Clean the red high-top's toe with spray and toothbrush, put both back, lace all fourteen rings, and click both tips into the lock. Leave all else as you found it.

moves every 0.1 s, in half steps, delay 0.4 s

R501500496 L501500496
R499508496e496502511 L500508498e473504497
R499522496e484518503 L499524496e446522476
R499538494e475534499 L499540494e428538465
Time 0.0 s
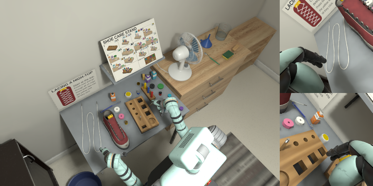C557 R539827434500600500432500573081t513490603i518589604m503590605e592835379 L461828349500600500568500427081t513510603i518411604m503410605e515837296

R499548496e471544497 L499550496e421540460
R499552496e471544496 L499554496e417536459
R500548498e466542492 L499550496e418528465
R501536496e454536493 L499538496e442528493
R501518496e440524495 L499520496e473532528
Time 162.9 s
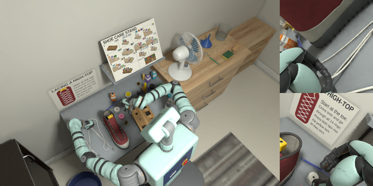C557 R481824433474596490435490575024t513521605i518557605m504558606e572797457 L419871415498600504424501435000t515468591i516458592m506463554e439813336

L525478505
hold
hold
hold
hold
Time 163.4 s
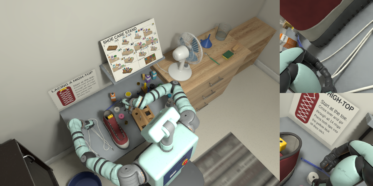C557 R481824433474596490435490575024t513521605i518557605m504558606e572797457 L419872415497600503424500435000t515468591i516458592m506463554e439813336

hold
L525480505507508503500
hold
hold
hold
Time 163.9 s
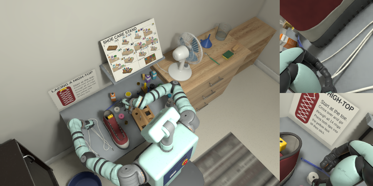C557 R481824433474596490435490575024t513521605i518557605m504558606e572797457 L419871415497600503424500435000t515468591i516458592m506463554e439813336

hold
hold
hold
hold
hold
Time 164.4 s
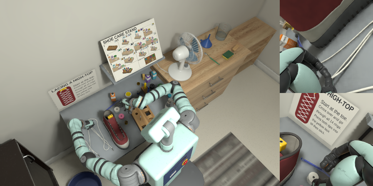C557 R481824433474596490435490575024t513521605i518557605m504558606e572797457 L419871415497600504424500435000t515468591i516458592m506463554e439813335

hold
hold
hold
hold
hold
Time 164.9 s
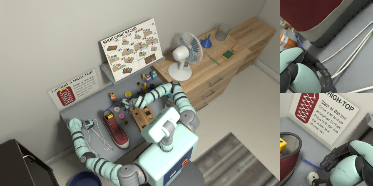C557 R481824433474596490435490575024t513521605i518557605m504558606e572797457 L419871415497600504424500435000t515468591i516458592m506463554e439813335

hold
hold
hold
hold
hold
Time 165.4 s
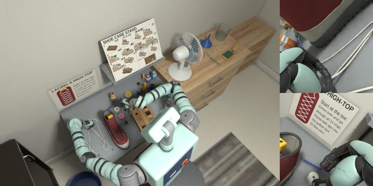C557 R481824433474596490435490575024t513521605i518557605m504558606e572797457 L419871415497600504424500435000t515468591i516458592m506463554e439813335

hold
hold
hold
hold
hold
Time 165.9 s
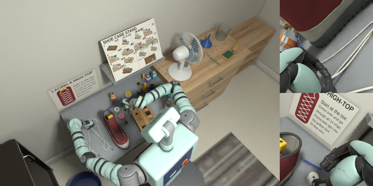C557 R481824433474596490435490575024t513521605i518557605m504558606e572797457 L419871415497600504424500435000t515468591i516458592m506463554e439813335

hold
hold
hold
hold
hold
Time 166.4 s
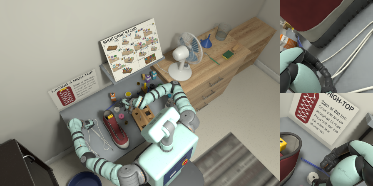C557 R481824433474596490435490575024t513521605i518557605m504558606e572797457 L419871415497600504424500435000t515468591i516458592m506463554e439813335

hold
hold
hold
hold
L526482507
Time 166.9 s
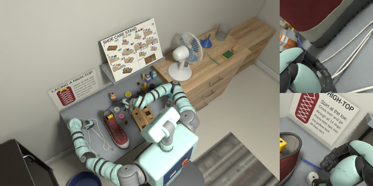C557 R481824433474596490435490575024t513521605i518557605m504558606e572797457 L419871415497600504424500435000t515468591i516458592m506463554e439813335

hold
hold
hold
L523480504
hold
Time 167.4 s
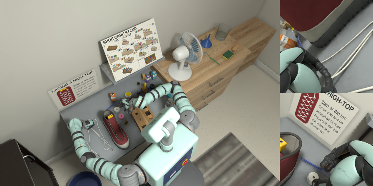C557 R481824433474596490435490575024t513521605i518557605m504558606e572797457 L419871416497600504424500435000t515468591i516458592m506463554e439813336

hold
hold
hold
hold
hold
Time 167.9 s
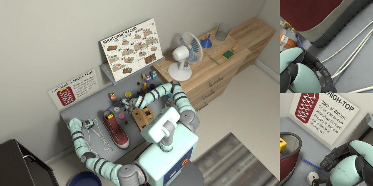C557 R481824433474596490435490575024t513521605i518557605m504558606e572797457 L419871416497600504424500435000t515468591i516458592m506463554e439813335

hold
hold
hold
hold
Rt500498500i500504501m500498499
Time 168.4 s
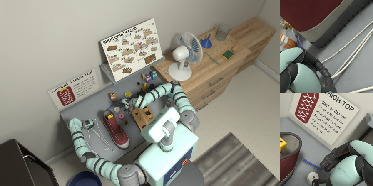C557 R481824433474596490435490575024t513521605i518557605m504558606e572797457 L419871416497600504424500435000t515468591i516458592m506463554e439813335

Rt500489501i499513502m500488491
Rt500478501i497524501m501479475
Rt500473499i496526498m501482464
Rt500478497i496519496m501492469
Rm501499484
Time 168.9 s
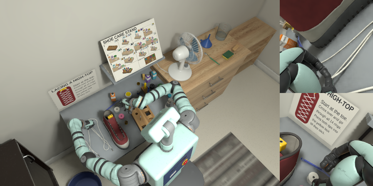C557 R481824433474596490435490575025t513521605i518558605m504558605e572797457 L419871416497600504424500435000t515468591i516458592m506463554e439813335

Rm501499494
Rm500499496
hold
hold
Rt500508501i500496500 L525484505
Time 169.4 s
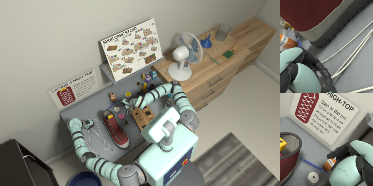C557 R481824433474596490435490575057t513492604i513586605m505537566e572797457 L419871416497600504424500435000t515468591i516458592m506463554e439813335

Rt500511497i500491494 L526486507t500499499i500500499m500500502
Rt500515492i500489491 L524486506t500504500i499493500m499500504
Rt500513487i500492488 L524484506t500506500i499490500m499500507
Rt500511489i500492489 L525474505t500506500i499491500
Rt501511494i501490494 L524462506m500500504
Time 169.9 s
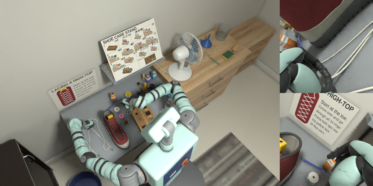C557 R481824433474596490435490575057t513491603i513584605m505536562e572797457 L419871416497600504424500435000t515468591i516458592m506463554e439813335

Rt501510498i501490497 L521448504
Rt501512499i501491499 L522440500506504501500
Ri501489500 L523452491503490495500
Rt501506500i501495500 L523472481502474491500
Rt501503500i501495500 L521484473502468489500
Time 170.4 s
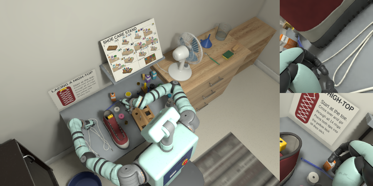C557 R481824433474596490435490575028t513511591i513567592m505536562e572797457 L419870416497600503424500435005t515473590i515448592m505463561e439813335

Rt500499500 L519486472502466487500
Rt499498499i501493498m500500499 L519488472499466486500e496502480
Rt499500500i500499500m500501500 L517490472499466486500
Rt500501499i500498499 L513492471500464488500
Rt501506498i501495498m500500499 L515490471499464486500
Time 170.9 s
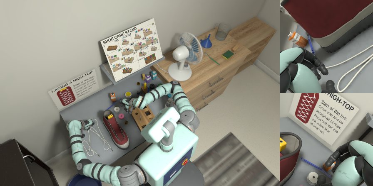C557 R481824433474596490435490575010t515524591i515556592m505536562e572797457 L421862412502600503438504422006t515474590i515447592m505463562e434814323

Rt501502500i500501500m500500501 L515490471499464486500
R503500495t500504499i500497499m500500499 L515492471500464488500
R505500493t500500501i499504501m500500501 L515496471500466488500
R504500491500502500500i499502501 L515502471499466486500
R506500491 L515506471499464486500
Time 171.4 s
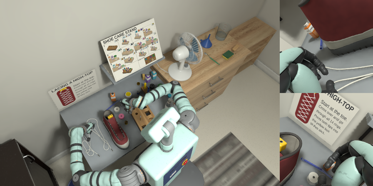C557 R481824433474596490435490575007t514525590i515551591m505537562e572797457 L426859405513599505468509406006t515474590i515447592m505463562e431814308

R506500489 L515510471500464488500
R508500486 L517512470498464488500
R508500486500502500500 L517512470497464486500
R508502486 L517512472500466488500
R508502486 L519512472500466488500
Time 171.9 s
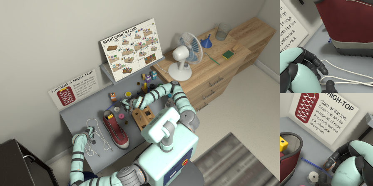C557 R481824432474596491435490575005t515527590i515552591m505536562e572797457 L429859397523597511503510401006t515474590i515447592m505463562e431813294

R508500486500502500500 L517512470500464488500
R508500486 L517512470500464488500
R507500484 L519514470499464486500
R508500486 L517512472498466488500
L511508484498480492500
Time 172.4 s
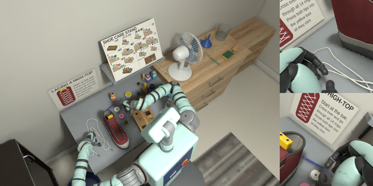C557 R483824429474596491436490576006t515527590i515552591m505536562e571797457 L433862390529594519537507407006t515474590i515447592m505463562e434814284

L507504495500494498500
hold
R503500495
hold
R503500495500502500500
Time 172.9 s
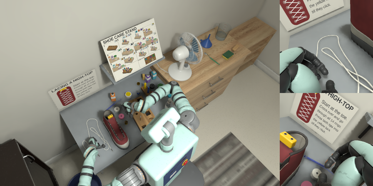C557 R484824427473596491436489576006t515527590i515552591m505536562e570797457 L437864384532591527563501422006t515474590i515447592m505463562e440819276

L504502497
hold
L504502497
hold
hold
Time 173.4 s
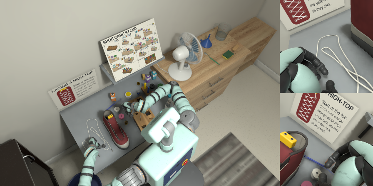C557 R484824427473596491437490577006t515527590i515552591m505536562e570797457 L437864384532591527563501423006t515474590i515447592m505463562e440820276

hold
B498500499
B489501496
B475502491
B461503485
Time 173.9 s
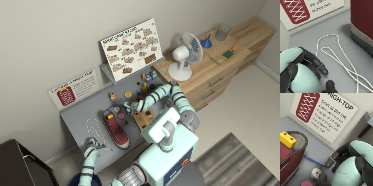C557 R484824427473596491437490577006t515527590i515552591m505536562e570797457 L437864384532591527563501423006t515474590i515447592m505463562e440820276

B454504482
L508498490 B455504483
B463504486
B478502491
hold
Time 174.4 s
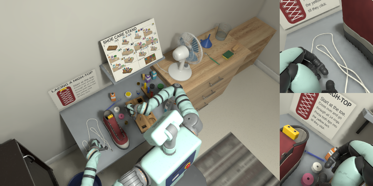C557 R492825422474596492439490579006t515527590i515552591m505536562e580797448 L444865380533591526561500421006t515474590i515447592m505463562e445819271

R494508509498500498500
hold
hold
hold
hold
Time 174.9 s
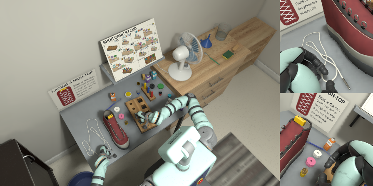C557 R506824410473596494443489581006t515527590i515552591m505536562e594797434 L457864370534591525558501418006t515474590i515447592m505463562e452820264

hold
hold
hold
hold
R505498495
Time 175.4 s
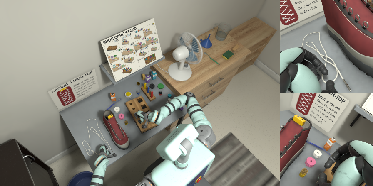C557 R506824410473596493442489581006t515527590i515552591m505536562e594797435 L457864370534591525558501418006t515474590i515447592m505463562e452820263

hold
L504500497
R503502495 L504500499500502500500
R502506491 L504502499501514504500
R500512488 L502502502502528508500
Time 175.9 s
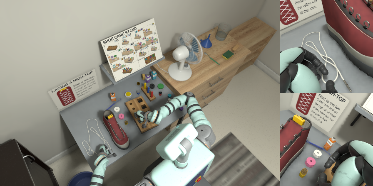C557 R506824411473596493442490581006t515527590i515552591m505536562e594797435 L456865371534591525558501418006t515474590i515447592m505463562e452820263

R500514488 L504500501502534508500
R502514487 L504500499502536508500
R501514485 L504500501503536507500
R501514485 L504500501503536507500
R502514487 L504502501502536508500
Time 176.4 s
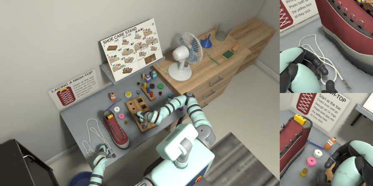C557 R506826410473596493442490581006t515527590i515552591m505536562e594798434 L456865371534592522548503412006t515474590i515447592m505463562e450817264

R502514487 L504502501502536508500
R501514485 L504500501502536508500
R501514485 L505500503502538508500
R500514488 L505502505502538508500
R500514488 L506504509502536508500
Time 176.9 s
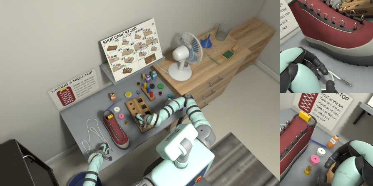C557 R505829408473596493442490581006t515527590i515552591m505536562e592801433 L456865372533594512515507401006t515474590i515447592m505463562e446811268

R501514485 L507508513502536510500
R502514487 L507510515502536510500
R502516487 L505510517502536508500
R502516487 L505510517502536508500
R502514487 L507510515502536508500
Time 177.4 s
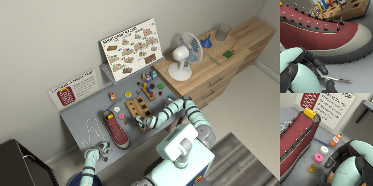C557 R504833405473596493442490581006t515527590i515552591m505536562e591804432 L457866373529596502479509403006t515474590i515447592m505463562e445812275

R501512485 L507508515504534509500
R502508489 L504504509503520506500
L502502502500506502500
L504500497
hold
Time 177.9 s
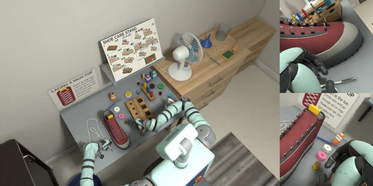C557 R504837403473596493442490581006t515527590i515552591m505536562e589808430 L457869378521598495446508416006t515474590i515447592m505463562e446815288

hold
hold
hold
R505500493
hold
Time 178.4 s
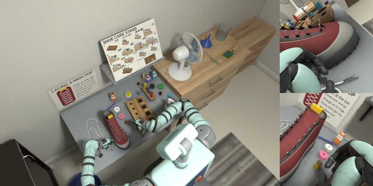C557 R504838402473596493442490581006t515527590i515552591m505536562e589808430 L458869379518598495438507422006t515474590i515447592m505463562e446816291

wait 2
L508506490
L513512485500498502500
L517514482
L515514481498498500500
L510514488
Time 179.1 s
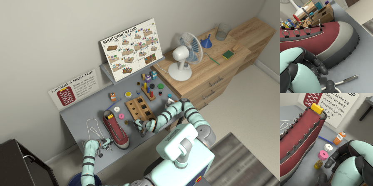C557 R504838402473596493442490581006t515527590i515552591m505536562e589809430 L458869379518598495438507422006t515474590i515447592m505463562e446816291

L505516495500498500500
R504502497 L504514497
L502512498
hold
L504502499
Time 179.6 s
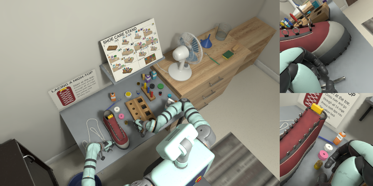C557 R504838401473596493442490581006t515527590i515552591m505536562e589809430 L461873376518598495439507421006t515474590i515447592m505463562e447817287

hold
hold
Lt500495500i500505500
hold
hold
R503500495 Lt500497501i501505500
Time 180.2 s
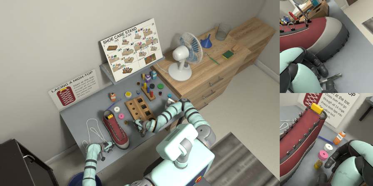C557 R504838402473596493442490581006t515527590i515552591m505536562e589809430 L460875376518598495439507421006t515474590i515447591m505463562e448819287

Li501505500
Lt500498501i501505500
Lt500497500i500502500
Lt500499499i500502499
Lt500497497i500503497m500500497
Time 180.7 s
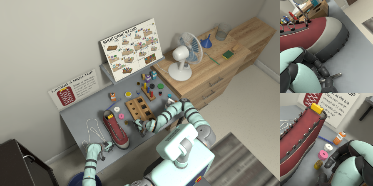C557 R504838402473596493442490581006t515527590i515552591m505536562e589809430 L460875376518598495439507421000t515469590i516453592m505463562e448819288

Lt500496498i501505497
hold
Lt500497499m500500497
hold
Li500504498m500500497
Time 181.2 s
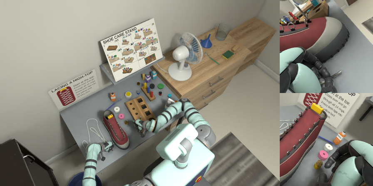C557 R504838402473596493442490581006t515527590i515552591m505536562e589809430 L461875376518598495439507421000t515468590i516456592m505463561e448819288

hold
L504490497m500500498
L504472497
L504462497500496500500t500498499i500503499
L505462495500488498500m500500501
L509464494499478496500
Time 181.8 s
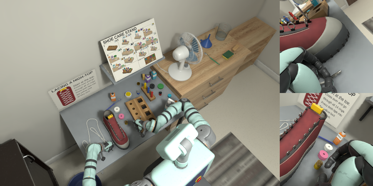C557 R504838402473596493442490581006t515527590i515552591m505536562e589809430 L461875376518598495439507421000t515468590i516456592m505463556e448819288

L513470493499470494500
L515474493497466493500
L515472493496464491500
L517472493498462492500t500496499i501503498
L517474493498462492500t500496498i501504497
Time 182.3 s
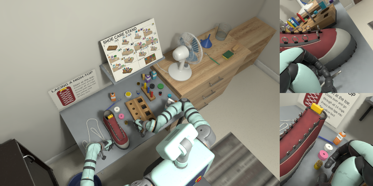C557 R504838402473596493442490581006t515527590i515552591m505536562e589809430 L462866376520598496447507416000t515469590i516456592m505463556e445814284

L515474493498464492500m500500499
R503500495500498500500 L515474493498464492500t501496498
R497498493504488501500 L517478493498464492500m500500498
R488496488509476502500 L517486493498466492500
R481496485509468502500 L515490493499470494500
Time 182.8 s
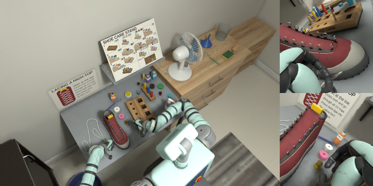C557 R504838402473596493442490581006t515527590i515552591m505536562e589809430 L465858374527596502480508402000t515468591i516456592m505463556e443808276

R479494486509464504500 L515490493497470494500
R479494486511464504500 L515490493497468493500t500496498
R480494483511464504500 L515490493498468492500
R480494483511464504500e499480506 L515492493499468494500
R481494485509464504500e497476507 L517492493499470494500
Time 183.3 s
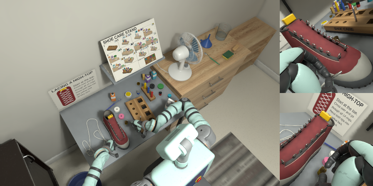C557 R501838400473596493430485570006t515526590i515552591m505536562e589807430 L469852373532594511512507401000t515469591i516456592m505463554e443806271

R481494485509464504500 L517492493499470494500i500503498
R481496485509464504500 L515490495497468494500t500497499m500500501
R481498485509466502500 L513494495500468492500m500500502
R485504487509470502500 L514502497506468491500
R489510486507474503500 L512508500509466492500m500500502
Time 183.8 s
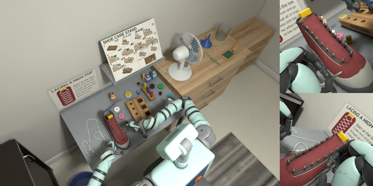C557 R494836397472596494411477540006t515526590i515552591m505536562e589803432 L472849372534592519542503409000t515469591i516456592m505463554e445809269

R491512485507476503500 L513510502511466492500
R491512487507478503500 L513512502511466492500
R491514487504478501500 L513512502511464492500i500502500
R491514485504478501500 L513512502511464492500i500502499
R491512485507478503500 L515512503513466491500t500497499
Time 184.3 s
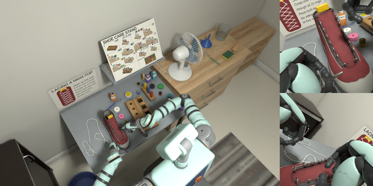C557 R488836394472596493404472510006t515526590i515552591m505536562e588799433 L475848372533589532568501427000t515468591i516456591m505463556e449818269

R491514485507476503500 L515512503513466491500i501503498m500500499
R491514485506476501500 L515512501511466492500t501496498
R493514483506476501500 L515512501511466492500t500498499i500502499m500500498
R494516481506476501500 L513512504513466491500m500500499e545540532
R494516481506476501500 L513512504513466491500m500500501e545536534
